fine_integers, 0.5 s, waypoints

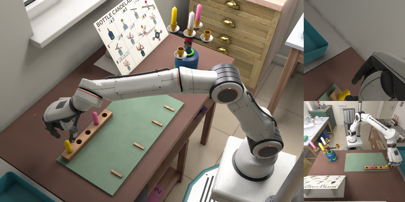R 750 279 914, 0 1 -100, 100 8 0, 19, tips 21 38 177, 21 95 178, 9 62 105, -14 57 94, -30 55 84. Camera 188 834 1934, 24 -62 -75, -93 -37 1
74967,27911,91382,-21294,-23006,-42,1850,2115,3845,17706,2150,9486,17825,902,6165,10529,-1386,5703,9384,-3001,5520,8441

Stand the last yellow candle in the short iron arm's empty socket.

74902,27738,90526,-21192,-23096,-27,1846,2129,3852,17707,2200,9414,17812,891,6184,10562,-1394,5704,9385,-2967,5512,8436
